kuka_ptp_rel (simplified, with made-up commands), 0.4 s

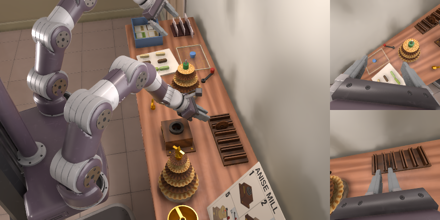R joints -32 34 44 71 82 -32 136, 573 -1 101, 70 -18 -69, -25 -97 -1, 20. L joints 31 27 27 60 -136 -50 -118, 605 378 299, 58 -27 -77, -76 -52 -40, 94. Torso joints 777. Base. Camera 96 -701 1035, 27 63 -73, 90 -43 -3

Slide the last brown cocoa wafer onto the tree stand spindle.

R: PTP_REL {A1 3.45, A2 6.07, A3 -2.68, A4 -4.22, A5 1.30, A6 1.15, A7 -3.07}
L: PTP_REL {A1 0.07, A2 -0.20, A3 0.10, A4 0.16, A5 0.09, A6 0.01, A7 -0.15}
